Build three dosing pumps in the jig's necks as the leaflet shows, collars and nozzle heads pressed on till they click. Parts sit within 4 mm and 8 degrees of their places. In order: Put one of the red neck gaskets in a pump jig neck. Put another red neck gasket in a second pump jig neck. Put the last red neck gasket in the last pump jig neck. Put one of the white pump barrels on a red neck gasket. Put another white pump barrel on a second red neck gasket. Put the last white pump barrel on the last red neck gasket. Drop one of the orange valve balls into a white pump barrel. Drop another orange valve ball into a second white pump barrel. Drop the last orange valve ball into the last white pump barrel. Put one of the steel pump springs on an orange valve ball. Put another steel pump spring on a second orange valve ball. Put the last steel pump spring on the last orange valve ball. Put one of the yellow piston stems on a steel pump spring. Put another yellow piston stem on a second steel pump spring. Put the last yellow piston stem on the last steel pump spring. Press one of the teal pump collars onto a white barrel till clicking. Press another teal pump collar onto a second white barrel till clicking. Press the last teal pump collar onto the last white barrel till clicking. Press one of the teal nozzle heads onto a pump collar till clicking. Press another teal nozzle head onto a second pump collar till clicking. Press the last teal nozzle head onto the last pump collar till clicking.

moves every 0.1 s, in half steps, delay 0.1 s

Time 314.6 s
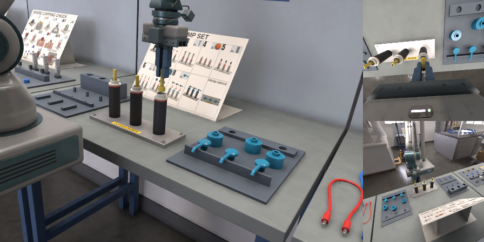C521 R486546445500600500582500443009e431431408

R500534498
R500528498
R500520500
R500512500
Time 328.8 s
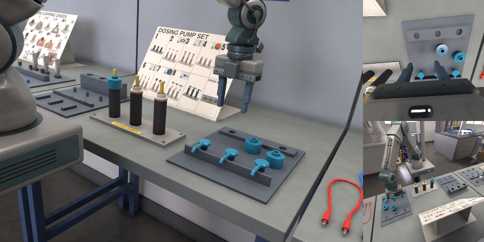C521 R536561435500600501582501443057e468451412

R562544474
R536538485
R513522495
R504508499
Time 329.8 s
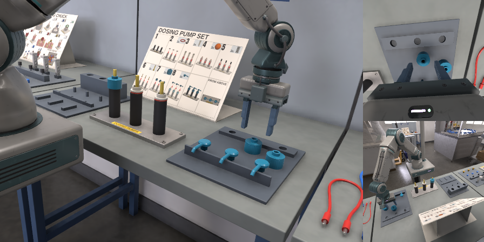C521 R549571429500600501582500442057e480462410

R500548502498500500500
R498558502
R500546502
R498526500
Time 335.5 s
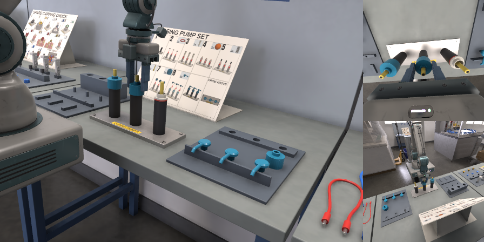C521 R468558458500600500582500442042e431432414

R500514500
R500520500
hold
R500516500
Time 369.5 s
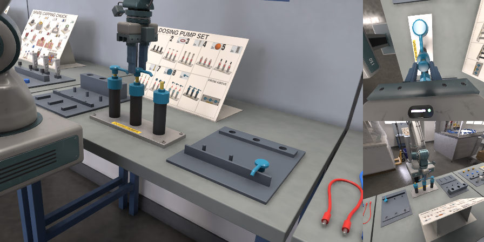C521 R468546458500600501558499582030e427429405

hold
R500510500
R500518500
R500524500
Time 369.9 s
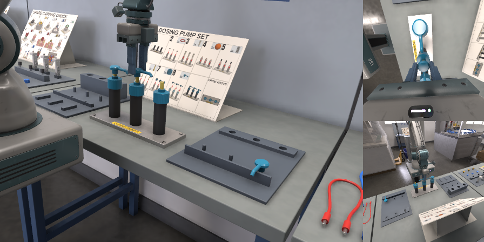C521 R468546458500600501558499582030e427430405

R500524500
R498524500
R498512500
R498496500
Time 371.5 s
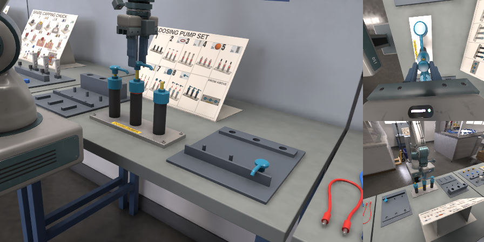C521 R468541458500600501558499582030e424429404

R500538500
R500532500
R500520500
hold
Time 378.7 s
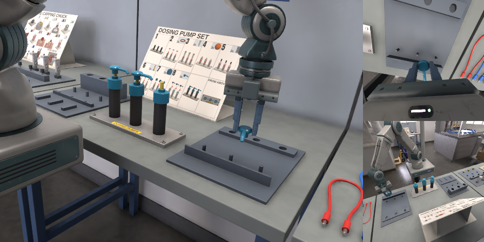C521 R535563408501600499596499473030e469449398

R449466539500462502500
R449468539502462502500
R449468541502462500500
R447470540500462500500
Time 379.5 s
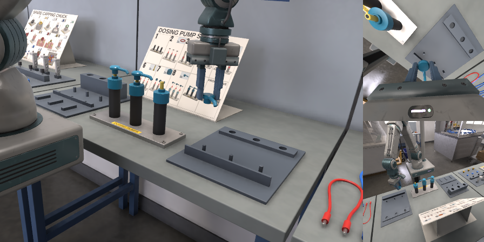C521 R514550424501600500596499527030e450437399

R446474542500462502500
R446476542500462500500
R447476540502462500500
R444476542502462500500
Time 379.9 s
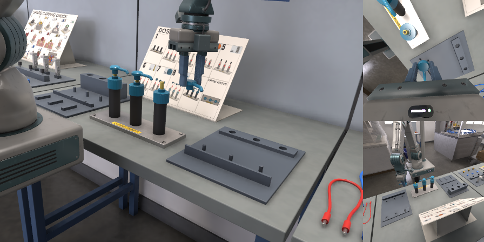C521 R503544432501600500585499552030e442433400

R444478542500462500500
R444482544500462500500
R447488540500464500500
R457502532500470502500
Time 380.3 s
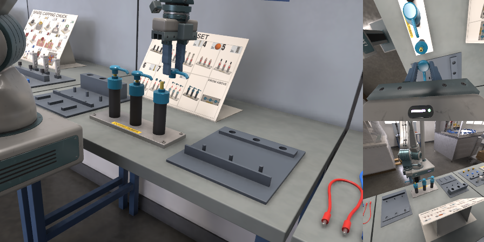C521 R492540441501600500568499573030e433430400

R471514523500478502500
R485516511502488500500
hold
hold
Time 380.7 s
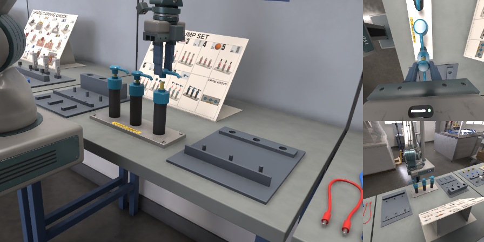C521 R486542445501600500558499582030e431430401

hold
hold
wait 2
R502512502
R502522502500502502500
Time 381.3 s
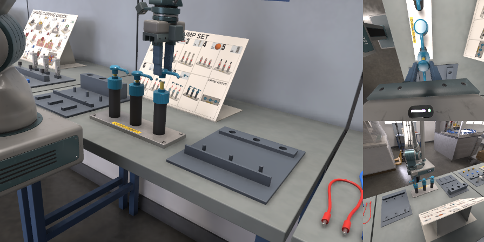C521 R486542445501600501558499582030e431430401

R500522502
R500512500
hold
hold
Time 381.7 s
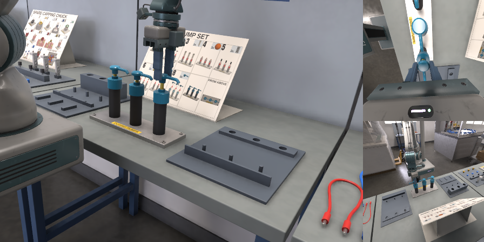C521 R487546445500600501558500581030e434431402

hold
R500506500
R500510500
R500516500
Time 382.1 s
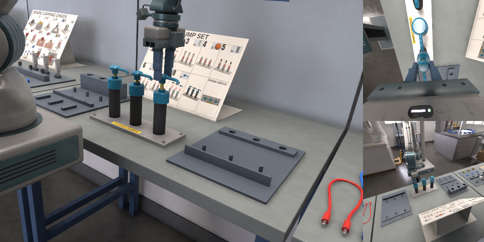C521 R487546445500600501558499581030e434431402

R500518500
R500520500
R500524500
hold
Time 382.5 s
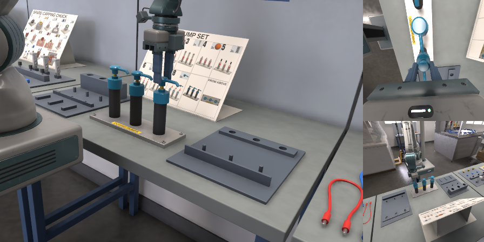C521 R487548445500600501559499581030e435431402

R498512500
R500496500
R500478500
R500462500
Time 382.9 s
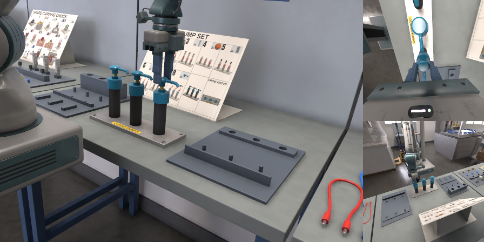C521 R487548445500600501559500581030e435431402

R498458500
R500474500
hold
hold
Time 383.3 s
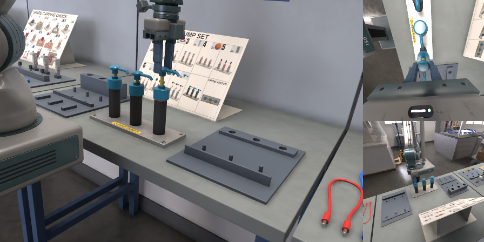C521 R486541445500600501558500581030e431430401

hold
hold
hold
hold
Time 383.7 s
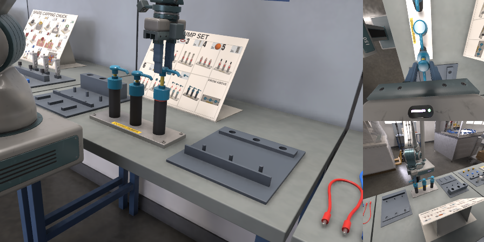C521 R487541445500600501559500581030e431430401

R500516500
R500530500
R500538500
R500532500
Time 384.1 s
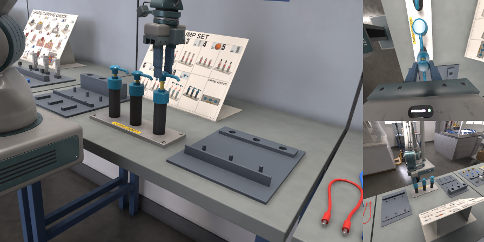C521 R487545445500600501558500581030e433431402

R498520500
R500508500
hold
hold
hold
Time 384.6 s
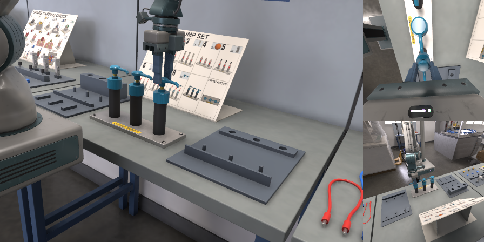C521 R487548445500600501559499581030e436431403

R500504500498498500516
hold
R500502500500500500500
hold
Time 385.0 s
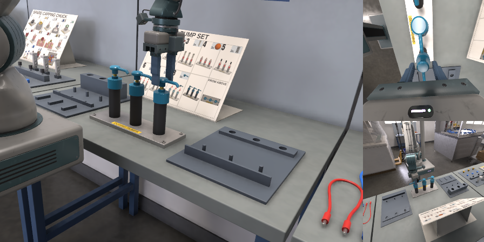C521 R487549445500600500558500582046e436432403

hold
hold
R500472500
R494442501
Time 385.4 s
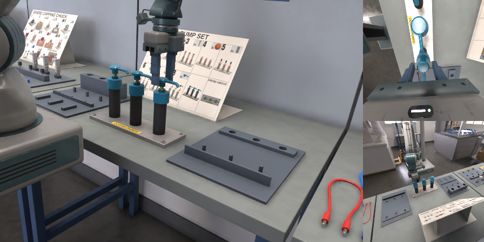C521 R486548445500600500558500581046e436432403

R473418501
R453416501
R455428501
R467448501
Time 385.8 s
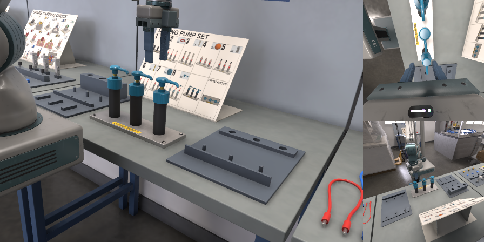C521 R480532445501600500558499581046e423428399

R485472501
hold
hold
hold
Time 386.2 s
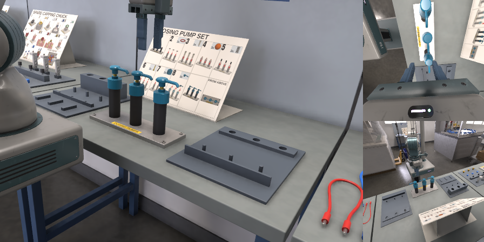C521 R477527445500600500558500581046e416427398

hold
hold
hold
hold
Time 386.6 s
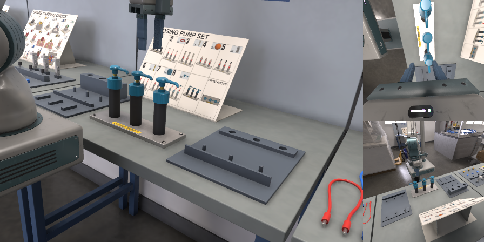C521 R477527445500600500558500581046e416427398

hold
hold
hold
hold
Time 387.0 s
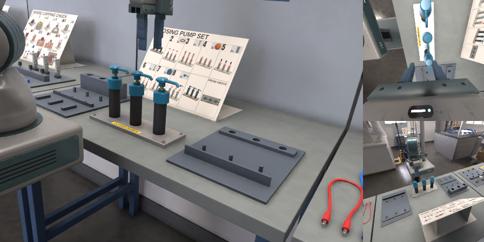C521 R478527445500600500558500581046e416427398

done
